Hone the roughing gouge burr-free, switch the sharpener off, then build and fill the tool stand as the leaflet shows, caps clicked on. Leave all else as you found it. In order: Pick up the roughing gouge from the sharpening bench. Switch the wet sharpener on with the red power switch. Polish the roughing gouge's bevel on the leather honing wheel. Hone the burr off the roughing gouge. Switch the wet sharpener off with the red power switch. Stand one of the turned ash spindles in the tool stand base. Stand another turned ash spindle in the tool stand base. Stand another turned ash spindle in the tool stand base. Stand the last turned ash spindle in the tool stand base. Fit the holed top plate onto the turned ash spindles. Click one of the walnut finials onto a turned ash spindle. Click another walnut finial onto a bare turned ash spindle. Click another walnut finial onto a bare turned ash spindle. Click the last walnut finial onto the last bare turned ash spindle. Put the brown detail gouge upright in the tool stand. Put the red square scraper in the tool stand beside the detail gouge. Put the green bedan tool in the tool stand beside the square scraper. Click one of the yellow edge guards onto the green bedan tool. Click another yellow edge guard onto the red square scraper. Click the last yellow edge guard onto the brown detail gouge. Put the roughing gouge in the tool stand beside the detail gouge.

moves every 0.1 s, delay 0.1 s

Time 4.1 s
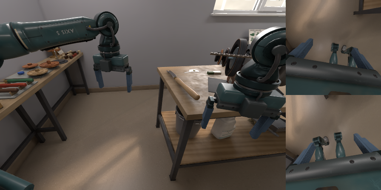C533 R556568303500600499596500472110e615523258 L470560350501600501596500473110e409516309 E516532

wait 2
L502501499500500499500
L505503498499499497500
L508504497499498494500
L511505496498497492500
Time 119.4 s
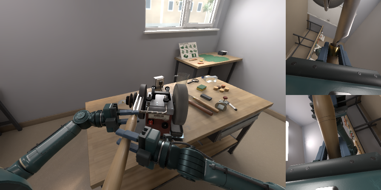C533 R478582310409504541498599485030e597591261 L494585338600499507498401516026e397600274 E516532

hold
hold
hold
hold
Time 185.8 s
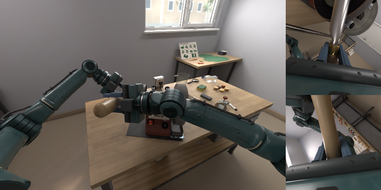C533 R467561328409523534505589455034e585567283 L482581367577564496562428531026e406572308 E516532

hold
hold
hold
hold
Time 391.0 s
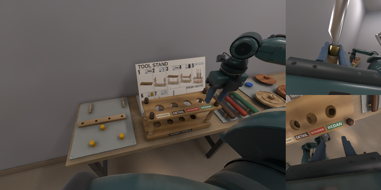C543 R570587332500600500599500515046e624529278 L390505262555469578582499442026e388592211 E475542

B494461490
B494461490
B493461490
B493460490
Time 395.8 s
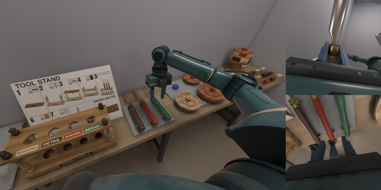C543 R512608356500598481594506533046e573564325 L390505262554469578582499443026e386592210 E475542

R457516520497496501500
R457516520497496501500
R457515519497496501500
R462514517497497500500
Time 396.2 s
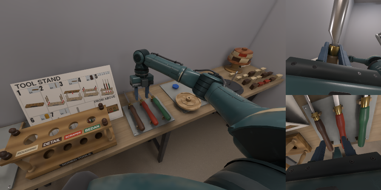C543 R492615365501597475592509538046e548565330 L390505262554469578582499443026e386593210 E475542

R468512516498497501500
R473510513499497501500
R486506508
hold
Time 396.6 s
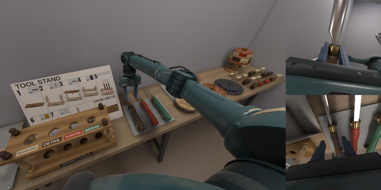C543 R481619370502596472591510541046e529561328 L390505262554469578582499443026e386593210 E475542

hold
hold
R502515495
R504529491
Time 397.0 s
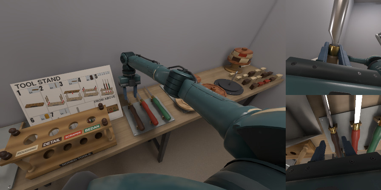C542 R482622369502596473591510541046e530563328 L390505262555469578582499442026e386593210 E475542

R504530492
R502523494
R500520495
R500518495
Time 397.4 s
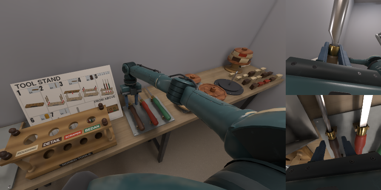C543 R483634366502596473591510541046e531569326 L390505262555469578582499442026e386593210 E475542

R500511497
hold
hold
R500500500500500500460
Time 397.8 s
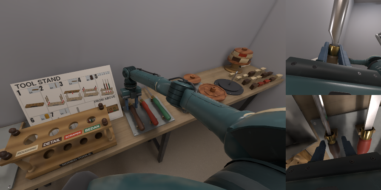C543 R482636365502596473591510541046e531570326 L390505262555469578582499442026e386593210 E475542

R501500500500500500460
R501499500500500500460
R500499500500500500466
R501500500
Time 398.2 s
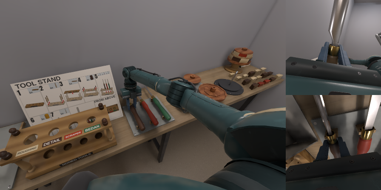C543 R482636365502596473591510541027e531570326 L390505262555469578582499442026e386593210 E475542

hold
R501498500
R501486500
R501473499
R501466495502500501500e522490508
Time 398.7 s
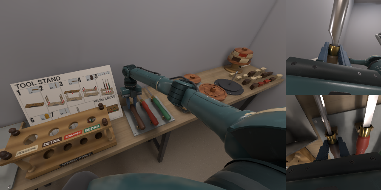C543 R483630365502596473591510541027e534569327 L390505262555469578582499442026e386593210 E475542

R503466488504500502500
R506467481506500503500
R508468475508500505500
R509468471509500505500
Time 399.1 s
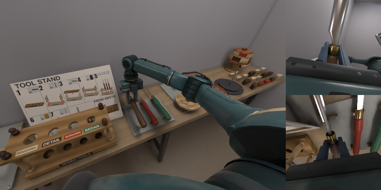C543 R485615357497599484590510542027e551567329 L390505262555469578582499442026e386592210 E475542

R509466468510500505500
R507465468511500505500
R504466469511500505500
R499468470510500505500
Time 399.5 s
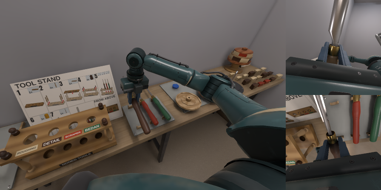C543 R488600344489599501589510544027e564566328 L390505262555469578582499442026e386592210 E475542

R493471470510500505500
R485474471509500505500e493489505
R479476471507500504500e484482508
R474479471506500502500e475476510
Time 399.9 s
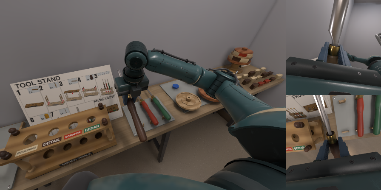C543 R482589331482597515589509545027e562561330 L390505262555469578582499442026e386592210 E475542

R468482472506499502500e467475510
R463485473505499503500e461476507
R460486474505500503500e457478504
R459486474506500503500e451482499
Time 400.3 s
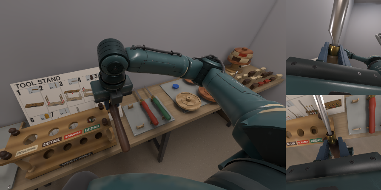C543 R466582319479595524588508546027e545550333 L390505262555469578582499443026e386593210 E475542

R458486473506500503500e452477496
R459486474505500503500e453474492
R459486474505500503500e454480488
R459486474506499503500e454486484
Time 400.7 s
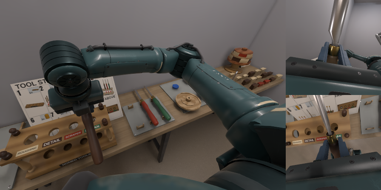C543 R448576307475591532588508546027e523540329 L390505262555469578582499442026e386593210 E475542

R459486474506499503500e455485480
R459486474506500503500
R460486474506500503500e461478474
R472490481e475477480
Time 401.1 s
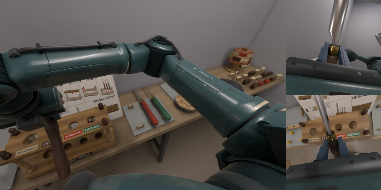C543 R429570296472587540588507547027e504532319 L390505262555469578582499443026e386592210 E475542

R490496493501500501500
hold
hold
R496494504507500503500
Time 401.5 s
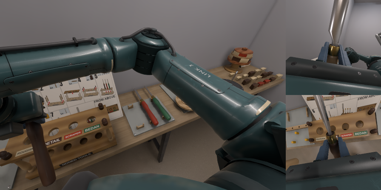C543 R426569294471586541588507547027e502530317 L390505262555469578582499442026e386593210 E475542

R492489508514500506500
R492487509516500507500
R492487509516500507500
R492486509516500507500
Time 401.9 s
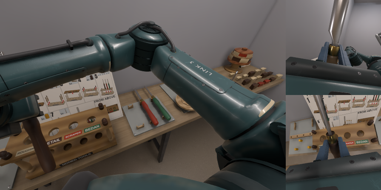C543 R423564298463572559587505549027e500525314 L390505262555469578582499442026e386593210 E475542

R492486508516500507500
R492487508516500507500
R492486508516500508500e496488492
R492486508516500507500e496488492
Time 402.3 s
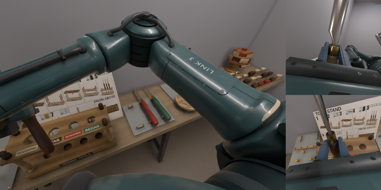C543 R419558302456550575587502550027e498520311 L390505262555469578582499442026e386593210 E475542

R492487508516500507500e495491492
R492494512516500507500e495496493
R492503515515500507500e494503495
R493511514512500505500e494506497
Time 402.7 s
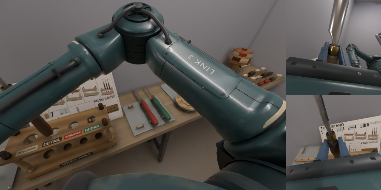C543 R415556307452526584587500550027e496518308 L390505262555469578582499442026e386592210 E475542

R496515510508500503500e494507497
R498510504
R500503501
R501500500500500501500
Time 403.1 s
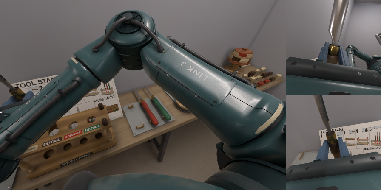C543 R414560310451518585587498550027e494521307 L390505262555469578582499442026e386592210 E475542

hold
R500499500500500500500
R500499500
R501500500500500500506
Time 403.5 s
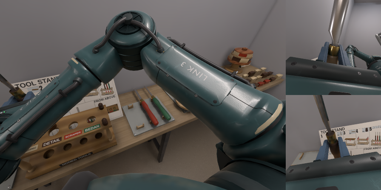C543 R414560310451518585587499550027e494521307 L390505262555469578582499442026e386592210 E475542

R501502500
R500504500
R500505500
R500505500
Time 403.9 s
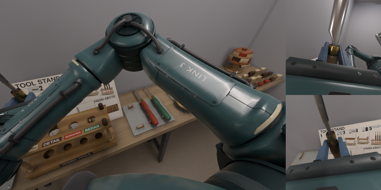C543 R414562310451518585587499550027e494522307 L390505262555469578582499442026e386592210 E475542

R500505500
R500506500
R500500500
hold
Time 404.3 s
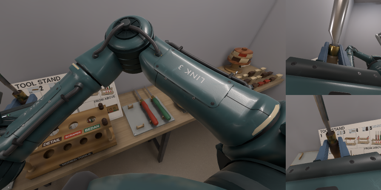C542 R413562310451517585587499550027e493523307 L390505262555469578582499442026e386593210 E475542

hold
hold
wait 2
R501496499
R501493499
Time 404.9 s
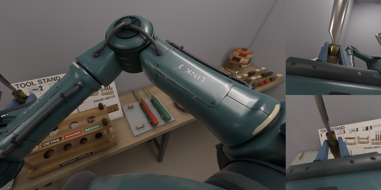C543 R414562310451518585587499550027e494522307 L390505262555469578582499442026e386592210 E475542

R502494497
R503496494
hold
R501499498
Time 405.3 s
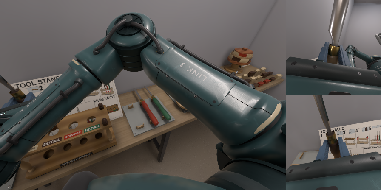C543 R414560308451518585587499550027e494521307 L390505262555469578582499442026e386592210 E475542

hold
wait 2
R500502500
R500504500
R500505500
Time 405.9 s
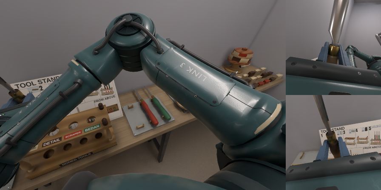C543 R414561308451518585587499550027e493522307 L390505262555469578582499442026e386592210 E475542

R500505500
R500505500
R500505500
R500505500
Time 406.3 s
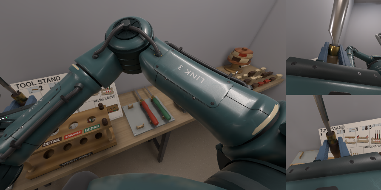C543 R414563308451518585587499550027e493524307 L390505262555469578582499442026e386592210 E475542

R500505500
R500505500
hold
hold
